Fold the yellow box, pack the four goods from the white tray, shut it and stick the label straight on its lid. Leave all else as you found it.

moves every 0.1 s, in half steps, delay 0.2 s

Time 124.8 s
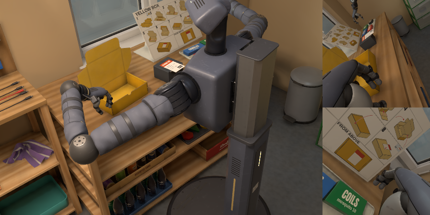C537 R560732745516598513438500579069t515505624i524589626m506589625r490540566l479539560e606689651 L427727549509599514442517420030t514476625i524431625m507431626r490460566l479460560e429691451

R499504498
R495528495
R489554493
R489562493500498500500
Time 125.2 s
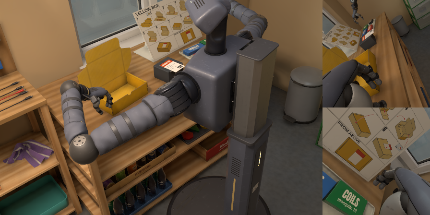C537 R560733745516598513438500579069t515505624i524589626m506589625r490540566l479539560e606689651 L427727549510599514442517420030t514476625i524431625m507431626r490460566l479460560e429691451

R491560494
R495552495
R499546498
R500542500
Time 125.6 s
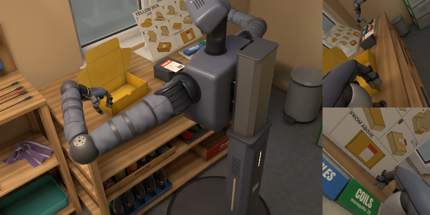C537 R558746743516598513438500578069t515505624i524589626m506589625r490540566l479539560e606693650 L427727549510599514442517420030t514476625i524431625m507431626r490460566l479460560e429691451

R500540500
R500524500
R500508500
hold
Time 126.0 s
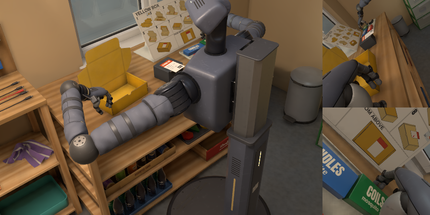C537 R558755743516598513438500578069t515505624i524589626m506589625r490540566l479539560e604696650 L427727549510599514442517420030t514476625i524431625m507431626r490460566l479460560e429691451

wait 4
R502500501
hold
Ri500500499
hold
hold
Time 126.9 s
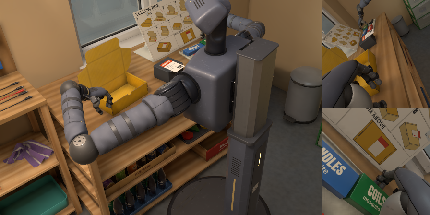C537 R558755743516598513438500578069t515505624i524589625m506589625r490540566l479539560e604697650 L427727549510599514442517420030t514476625i524431625m507431626r490460566l479460560e429691451

Rt500510500i500491500m500492500
Rt500513500i500486501m500488500
R500500500t500512500i500498501m500488500
Rt500501500i499500500m500501499l500500499
Rt500506500i499498500m500500499r500501498l500500498
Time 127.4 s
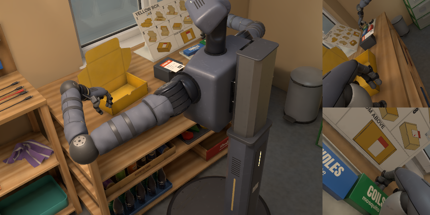C537 R558755743516598513438500578055t515512624i524582626m506582626r490540566l479539560e604697650 L427727549510599514442517420030t514476625i524431625m507431626r490460566l479460560e429691451

Rt501512499i500494500m500496499r500500497l500500497
R499480502m500495499r500500497
R500446500t501514498i500491499m500491498r500500497l501501498
R500418500i499491499r500500497l501501498
R499408498r500500497l501501498
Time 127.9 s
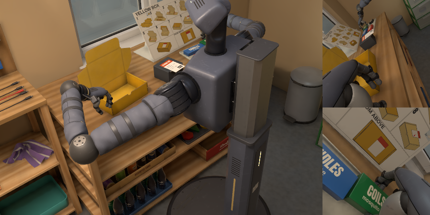C537 R558754743516598513438500578054t515514624i524583626m506583625r490540563l479539557e604696650 L427727549510599514442517420030t514476625i524431625m507431626r490460566l479460560e429691451

R490420489500496500500m500493499r500500497l500500498
R476442473500488500500l500500498
R460464454500480500500r500501497l500500498
R445484434500470500500
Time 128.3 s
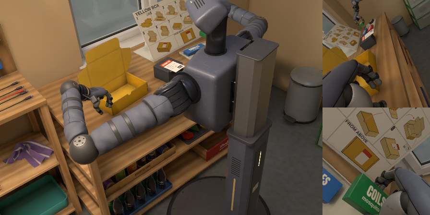C537 R558738743516598513437500578053t515513624i524581625m506581625r490540560l479541555e607691650 L427727549510599514442517420030t514476625i524431625m507431626r490460566l479460560e429691451

R433494423500466500500l500501498
R430498420498464499500
R430500422498464501500t500515498r499501499
R430500422498464501500e502492501
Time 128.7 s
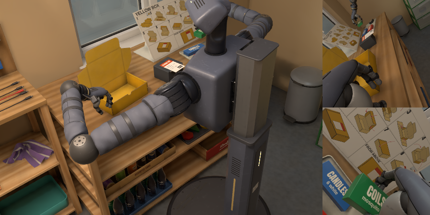C537 R546732729514598517422500563053t515514624i524581625m507581625r491541557l479541552e612688648 L427727549510599514442517420030t514476625i524431625m507431626r490460566l479460560e429691451

R430500420499466502500e497494503
R432498420500466500500e493506502
R432500420498464499500
R432498422498464501500
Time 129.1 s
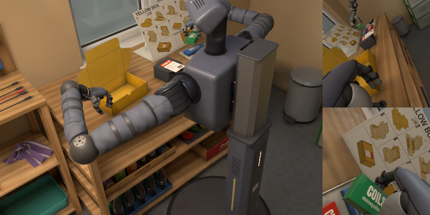C537 R530732712508598520408500540053t515514624i524582625m507582625r490542556l478542551e613687648 L427727549510599514442517420030t514476625i524431625m507431626r490460566l479460560e429691451

R430498422499464502500
R432498422500464500500
R432498420500466500500
R432498420498466499500
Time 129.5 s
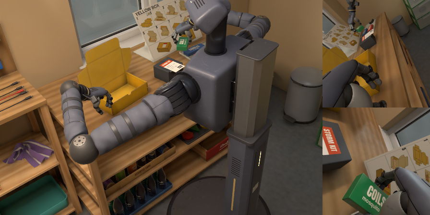C537 R515731695503598521401500514053t515514624i524582625m507582625r490542556l478542551e609690649 L427727549509599514442517420030t514476625i524431625m507431626r490460566l479460560e429691451

R432500422498464499500
R432500422500464500500
R432500422499466502500
R432498422499466502500e438518508
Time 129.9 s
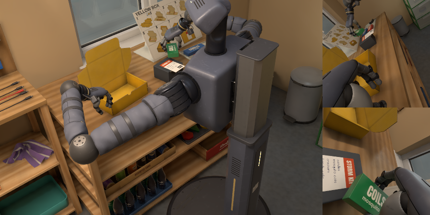C537 R501731680499598521400501491053t515514624i524581625m507582625r490542556l478542551e599696652 L427727549509599514442517420030t514476625i524431625m507431626r490460566l479460560e429691451

R432498422500464500500e434516507
R432498422500464500500e426516505
R432500422498466499500
R429498423498470501500
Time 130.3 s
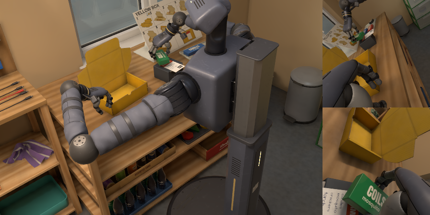C537 R486731663493598520406500465053t515514624i524581625m507582625r490542556l478542551e585701654 L427727549509599514442517420030t514476625i524431625m507431626r490460566l479460560e429691451

R429500425499476502500
R427502425500482500500
R426504427500486500500
R424502428499490502500
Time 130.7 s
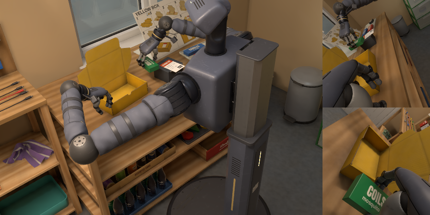C537 R468731644488598517419500442053t515514624i524582625m507582625r490542556l478542551e568704653 L427727549509599514442517420030t514476625i524431625m507431626r490460566l479460560e429691451

R424504428500492500500
R424504428500490500500
R424506428499490502500
R424504428501492502500
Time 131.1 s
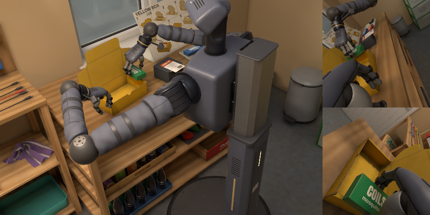C537 R453732631487598515424500435053t515514624i524581625m507582625r490542556l478542551e549706649 L427727549509599514442517420030t514476625i524431625m507431626r490460566l479460560e429691451

R426504429501492502500e422488459
R426504429499492502500
R442502445500494500500
R472502474
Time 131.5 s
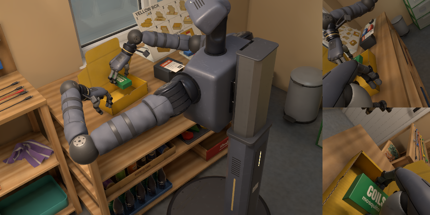C537 R434734613486598515429500429053t515514624i524582625m507582625r490542556l478542551e531705640 L427727549509599514442517420030t514476625i524431625m507431626r490460566l479460560e429691451

hold
R504498501499500502500
R504498501
hold
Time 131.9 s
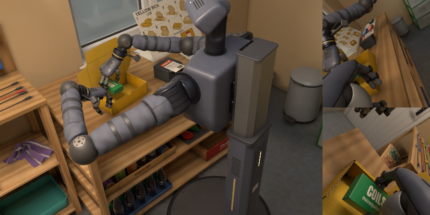C537 R426734606486598515431501428053t515514624i524582625m507582625r490542556l478542551e523704635 L426727549510599514442517420030t514476625i524431625m507431626r490460566l479460560e429691451

R500512500
R500534500
R501552502t501514498i500492499m499493499r500501500
R499556502
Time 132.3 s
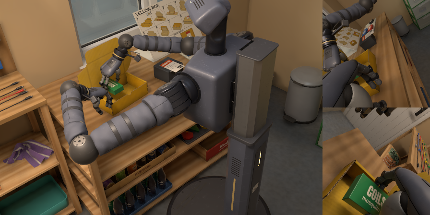C537 R426735606485598514431500427053t515514624i524582625m507582625r490542556l478542551e523705635 L427727549510599514442517420030t514476625i524431625m507431626r490460566l479460560e429691451

R500556500
R501556498
R500548500500502500500
R500536500
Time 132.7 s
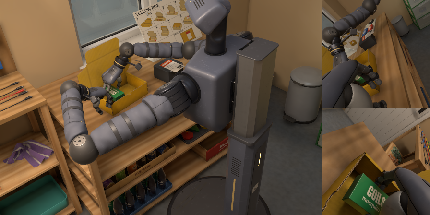C537 R426747606485598514431500428053t515513624i524581625m506581625r490542556l478542551e525710633 L427727549510599514442517420030t514476625i524431625m507431626r490460566l479460560e429691451

R502522501
hold
hold
hold
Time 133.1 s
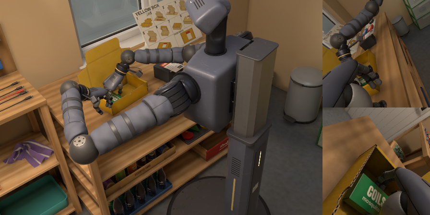C537 R426756606485598514431500428053t515513624i524581625m506581625r490542556l478542551e525714631 L427727549510599514442517420030t514476625i524431625m507431626r490460566l479460560e429691451

hold
Rt501508500i500496500m500497500
R500498500t500499500i500499500m500499500
Rt500499500i500501500m500501500
R500490500t500498500i500503500m500503500
R500456500t500497500i500504500m500504500
R500422500t500496500i500504500m500504500r500499502l500499501
R502408501m500502500r500497503l501497503e491454518
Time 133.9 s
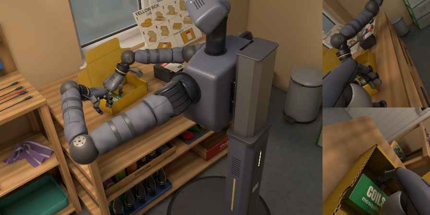C537 R426755606485598514430500428057t515511624i524583625m506583625r490542556l478542551e525714632 L427727549510599514442517420030t514476625i524431625m507431626r490460566l479460560e429691451

R507412506r500499506l500498505
R528436526500502500500r500499504l500499503
R551466549498506499500l500500502
R570484566498508499500r500500502l501500502
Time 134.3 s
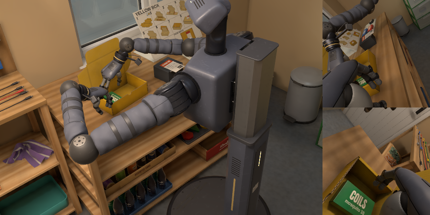C537 R426739606485598515430500428064t515507624i524587625m506586625r490540559l479539553e524705635 L427727549510599514442517420030t514476625i524431625m507431626r490460566l479460560e429691451

R578494572498510499500r500500502
R580498573498510499500r500500502l501500502
R580498573498508499500r500500502l500500502
R580498573498508499500r500500502
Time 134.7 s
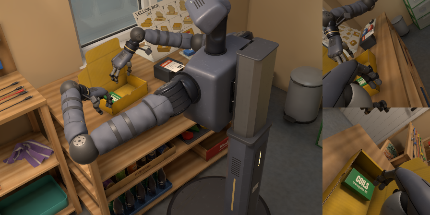C537 R441732619486598515426499432065t515507624i524587625m506586625r490540563l479539557e538706644 L427727549510599514442517420030t514476625i524431625m507431626r490460566l479460560e429691451

R580498573498510499500l500500501e587492529
R578498572498512499500
R577498570498516499500
R574500565497520497500
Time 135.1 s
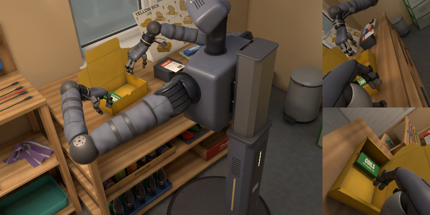C537 R459731635486598514422498438065t515507624i524587625m506586625r490540566l479539559e558706651 L427727549510599514443517420030t514476625i524431625m507431626r490460566l479460560e429691451

R571500560496526499500
R566500555496532499500
R564502554496536499500
R564502554496538501500
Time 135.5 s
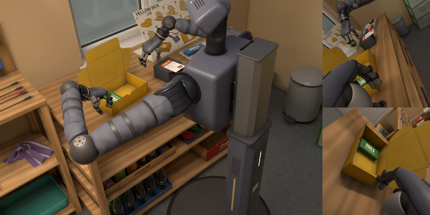C537 R475731649488598514413497450065t515507624i524587625m506586625r490540566l479539559e577704654 L427727549510599514442517420030t514476625i524431625m507431626r490460566l479460560e429691451

R565500552494538500500
R565500552494536498500
R564500554496536499500
R565502552496538501500
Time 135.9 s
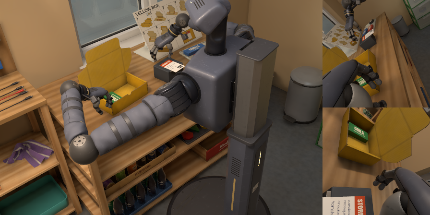C537 R490731661492599513403495477065t515507624i524587625m506586625r490540566l479539559e593700653 L427727549510599514442517420030t514476625i524431625m507431626r490460566l479460560e429691451

R565500552494538500500
R564500554494538498500
R564500554496538499500
R564500554496536501500
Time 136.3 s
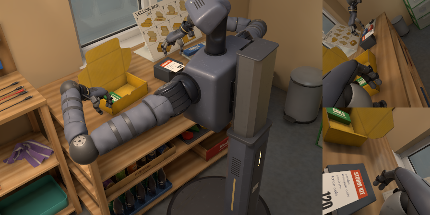C537 R502732671495599511400495502065t515507624i524587625m506586625r490540566l479539559e607693649 L427727549510599514442517420030t514476625i524431625m507431626r490460566l479460560e429691451

R567502553496536501500
R567502553496538499500
R564500554494538498500
R564500554494536498500
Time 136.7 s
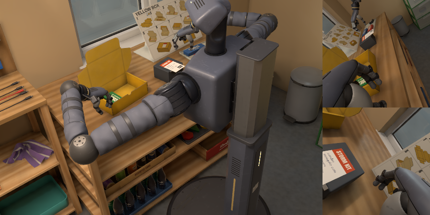C537 R517732682497600508405495530065t515507624i524587625m506586625r490540566l479539559e618685645 L427727549510599514442517420030t514476625i524431625m507431626r490460566l479460560e429691451

R565502552496536501500
R567502553496538501500
R566500555496538499500
R565500552496538499500
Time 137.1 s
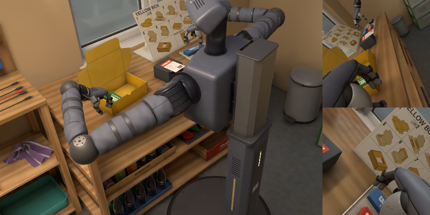C537 R533732695499600504419497558065t515507624i524587625m506586625r490540566l479539559e624677642 L427727549510599514442517420030t514476625i524431625m507431626r490460566l479460560e429691451

R560500549496534499500
R539500531498522499500
hold
R500500500
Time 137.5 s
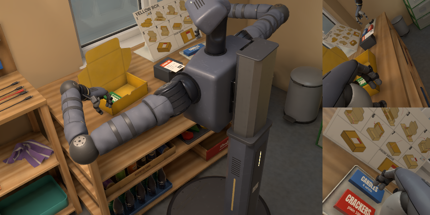C537 R547732707500600501438499579065t515507624i524587625m506586625r490540566l479539559e626672640 L427727549510599514442517420030t514476625i524431625m507431626r490460566l479460560e429691451

hold
hold
hold
R495528495t500501500i500499500
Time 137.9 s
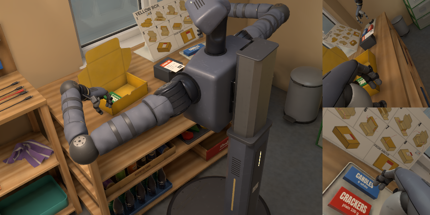C537 R549732708500600500441500581065t515507624i524587625m506586625r490540566l479539559e626672639 L427727549510599514442517420030t514476625i524431625m507431626r490460566l479460560e429691451

R490556489
R490566489498502499500
R494558492
R497552495
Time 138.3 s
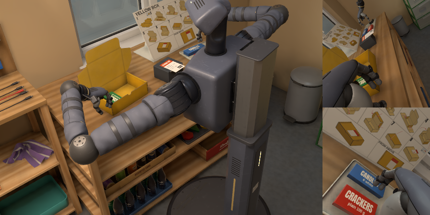C537 R548740706500600500441500581064t515507624i524586625m506586625r490540566l479539559e626674640 L427727549510599514442517420030t514476625i524431625m507431626r490460566l479460560e429691451

R499544498
R501542498
R500540500
R502524501
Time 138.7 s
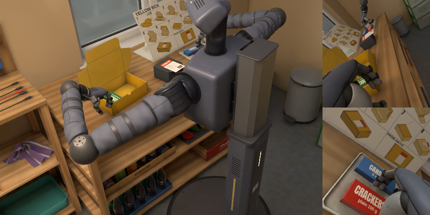C537 R547751705500600499442501581064t515508624i524586625m506586625r490540566l479539559e624678641 L427727549509599514442517420030t514476625i524431625m507431626r490460566l479460560e429691451

R500508500
R500500500
hold
Rt500504500i500495500m500496500
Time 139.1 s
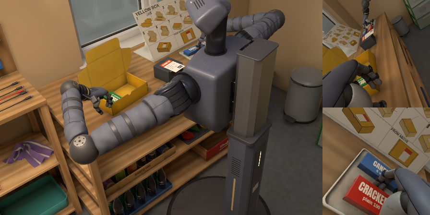C537 R547755706500600500442500581064t515508624i524586625m506586625r490540566l479539559e623680642 L427727549509599514442517420030t514476625i524431625m507431626r490460566l479460560e429691451

Rt500512500i500488500m500488500
Rt500512500i500488500m500488500
Rt500499500i499500500m501500500
Rt501505499i499499499m500500499r500500499l500500499
Rt501512498i499496499m500497498r500500497l501500498
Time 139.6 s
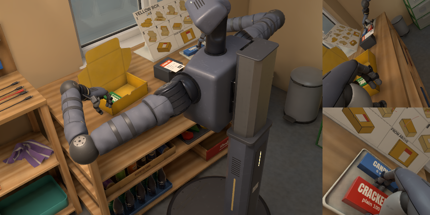C537 R547755706500600500442500581049t515514625i524578626m506578626r490540566l479539559e623680642 L427727549510599514442517420030t514476625i524431625m507431626r490460566l479460560e429691451

R500494500t501514498i500493499m500494498l501501497
R500462500m500494499r500500497
R500426500t501513498i499491499m500492499r500500497l501500498
R499410498r500500497l500500498
R495414495500498500500r500500497l500500498
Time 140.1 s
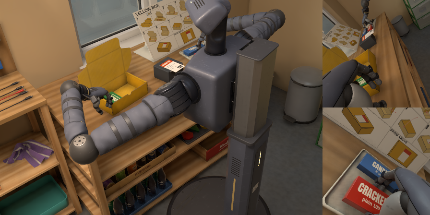C537 R547754706500600499442501581048t515516624i524578625m507579625r490540563l479539557e624679642 L427727549510599514442517420030t514476625i524431625m507431626r490460566l479460560e429691451

R485432488500490500500
R473452478500482500500t500514498r500501497l500501498
R457474466500474500500
R445490457500468500500
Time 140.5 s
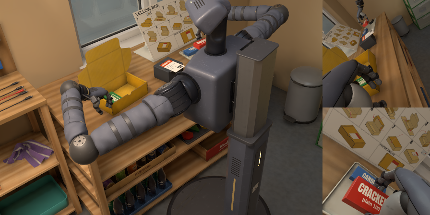C537 R546735704500600500439500579047t515515624i523577625m507578625r490540559l479540554e626673640 L427727549510599514442517420030t514476625i524431625m507431626r490460566l479460560e429691451

R438498451500464500500r500501499l500501499
R438498453499464502500
R438500451499464502500
R438500451500464500500r499501499l500501499e470530519
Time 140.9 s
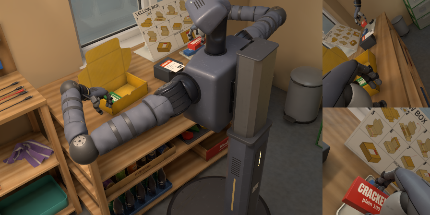C537 R536731697500600500425500566047t515515624i523577625m507578625r490541557l479541552e623677642 L427727549509599514442517420030t514476625i524431625m507431626r490460566l479460560e429691451

R438498451500464500500
R437496450500464500500
R438500451498464499500
R438500451498464501500
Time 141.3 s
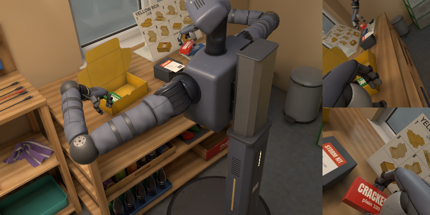C537 R521731685500600501408500540047t514515624i523577625m507578625r490542556l478542551e617684646 L427727549509599514442517420030t514476625i524431625m507431626r490460566l479460560e429691451

R438500451499464502500
R438498451500464500500
R438498451500464500500
R438498451500464500500
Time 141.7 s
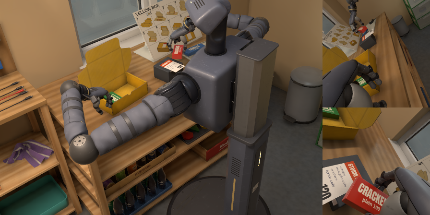C537 R507731674500600500401500513047t514515624i523577625m507578625r490542556l478542551e607693650 L427727549509599514442517420030t514476625i524431625m507431626r490460566l479460560e429691451

R438498451500464500500
R440500451500464500500
R441500449500464500500
R438498451500464500500
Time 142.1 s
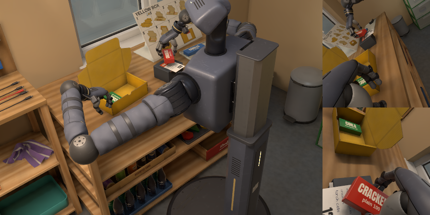C537 R493731664500600500401500486047t514515624i523577625m507578625r490542556l478542551e592699653 L427727549509599514442517420030t514476625i524431625m507431626r490460566l479460560e429691451

R438498451499464502500
R438500451499464502500
R435500448500468500500
R432500445500472500500
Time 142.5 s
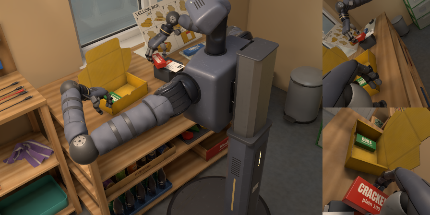C537 R480731653500600500409500459047t514515624i523577625m507578625r490542556l478542551e576704654 L427727549509599514442517420030t514476625i524431625m507431626r490460566l479460560e429691451

R429504440500476500500
R426504437500480500500
R422506434500484500500e415496476
R420506434499486502500e416492472
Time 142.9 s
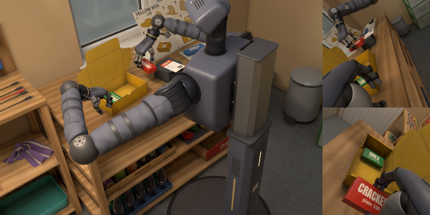C537 R465732641500600500420500440047t514515624i523577625m507578625r490542556l478542551e558705652 L427727549509599514442517420030t514476625i524431625m507431626r490460566l479460560e429691451

R420508434499486502500
R427508438502486501500
R454502461502492501500
hold
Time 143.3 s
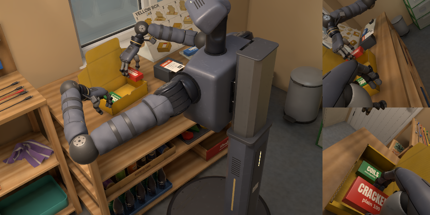C537 R447733627500600499428500431047t514515624i523577625m507578625r490542556l478542551e539704645 L427727549509599514442517420030t514476625i524431625m507431626r490460566l479460560e429691451

hold
R503498503499500502500
R500500500
R501504498
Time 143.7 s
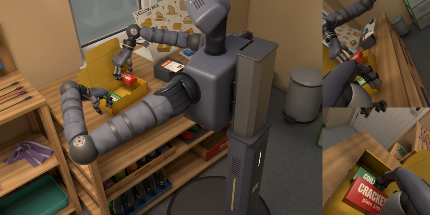C537 R441734622500600500430500428047t514515624i523577625m507578625r490542556l478542551e532704642 L427727549510599514442517420030t514476625i524431625m507431626r490460566l479460560e429691451

R500524500
R501544502
R502554501
R500556500t502515498r500501500
